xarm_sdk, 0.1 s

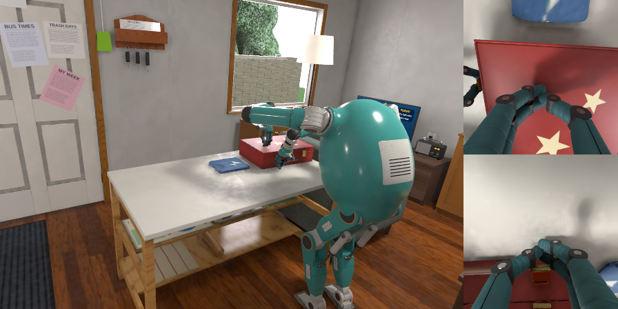R 393 164 33, 34 3 -94, -9 100 0, 0, tips 0 -4 144, 12 4 146, -12 4 146. L 546 188 120, 0 -1 -100, 100 9 0, 0, tips 0 4 143, 12 -1 145, -12 0 145. Base. Camera -975 1093 684, 86 -38 -34, -39 -92 6
right.set_servo_cartesian([393.0, 164.1, 32.9, 179.9, 19.7, -174.8])
right.set_gripper_position(0)
right.move_thumb(0.0, -4.4, 144.4)
right.move_index(11.5, 3.9, 146.0)
right.move_middle(-11.5, 3.7, 146.1)
left.set_servo_cartesian([546.0, 188.4, 119.8, -179.9, 0.4, 95.3])
left.set_gripper_position(0)
left.move_thumb(0.0, 4.4, 143.3)
left.move_index(11.5, -0.6, 144.8)
left.move_middle(-11.5, -0.3, 145.0)
base.move(0.0, 0.0, 0.0)

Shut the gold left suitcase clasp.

right.set_servo_cartesian([397.1, 164.8, 34.9, 179.8, 19.7, -174.8])
right.move_thumb(0.0, -2.7, 143.6)
right.move_index(11.5, 2.3, 145.3)
right.move_middle(-11.5, -0.3, 146.1)
left.set_servo_cartesian([545.7, 188.6, 114.9, -179.7, 0.3, 95.3])
left.move_thumb(0.0, -7.3, 137.3)
left.move_index(11.5, 7.3, 141.1)
left.move_middle(-11.5, 8.8, 140.8)
base.move(0.0, 0.1, 0.0)
